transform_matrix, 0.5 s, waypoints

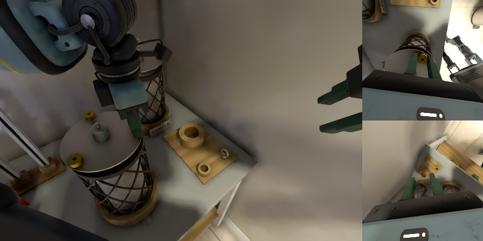R 433 -127 1177, 47 15 -87, -86 -12 -49, 36. L 388 197 1090, 0 -1 -100, -72 -70 0, 25. Base. Head 18 44. Camera 174 26 1354, 68 22 -70, 31 -95 0
right matrix: 0.183 -0.863 0.471 0.433 -0.980 -0.124 0.152 -0.127 -0.073 -0.489 -0.869 1.177; gripper: 0.036
left matrix: 0.697 -0.717 0.000 0.388 -0.717 -0.697 -0.006 0.197 0.004 0.004 -1.000 1.090; gripper: 0.025
base: 0.000 0.000 0.000
head: 0.315 0.769

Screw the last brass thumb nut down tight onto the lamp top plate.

right matrix: 0.183 -0.863 0.471 0.433 -0.980 -0.124 0.153 -0.127 -0.073 -0.489 -0.869 1.177
left matrix: 0.954 0.300 0.003 0.388 0.300 -0.954 0.000 0.197 0.003 0.001 -1.000 1.090; gripper: 0.034
head: 0.313 0.769
